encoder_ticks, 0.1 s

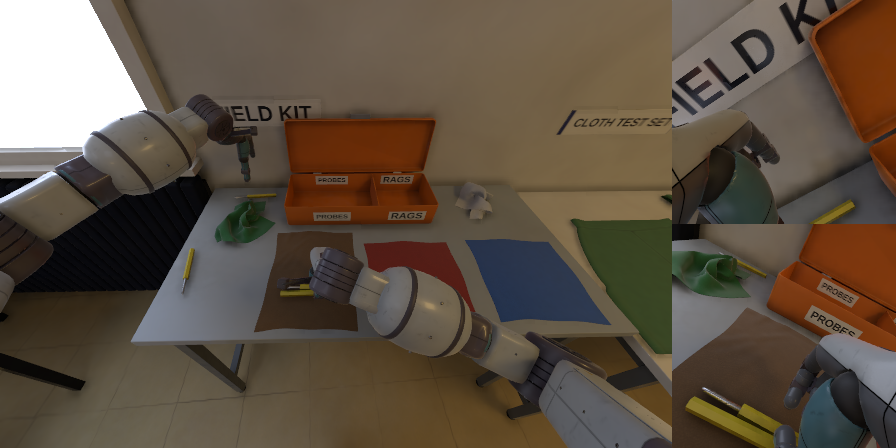R joints 56 27 -62 125 12 -93 69, 559 51 849, 0 12 -99, 100 3 1, 10, tips 24 36 133, 26 79 135, 9 54 92. L joints 93 44 -67 79 47 -63 43, 938 303 998, 9 1 -100, -99 -9 -9, 77, tips 22 7 153, 22 -125 154, 9 -55 93. Torso joints 481. Base. Head 0 45. Camera 196 0 1447, 71 0 -71, 0 -100 0
2689,2359,1345,3469,2182,995,2839,10,24,36,133,26,79,135,9,54,92,3107,2545,1280,2952,2588,1335,2533,77,22,7,153,22,-125,154,9,-55,93,481,0,0,2048,2049,2561

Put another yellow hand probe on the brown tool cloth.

2713,2352,1354,3483,2200,941,2828,10,24,36,133,26,79,135,9,54,93,3101,2541,1280,2937,2594,1346,2518,66,21,-1,153,21,-116,154,9,-55,93,481,0,0,2048,2049,2560
